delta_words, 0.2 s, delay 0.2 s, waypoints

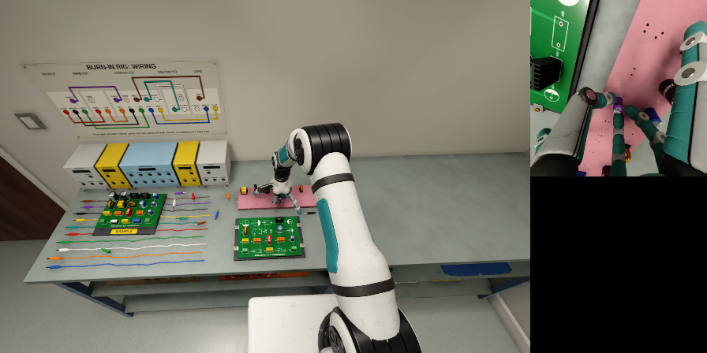R 69 879 634, 0 100 0, 47 0 89, 23, tips 0 -20 146, 113 -36 129, 11 15 146, -11 16 147, -113 -36 129. Base. Camera 921, 0 75 66, 100 0 0

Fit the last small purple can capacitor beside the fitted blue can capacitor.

R down 7 near 1 tipaway 0 close 13t500507500i500500500m496494500r504494500l500500500 B500500500
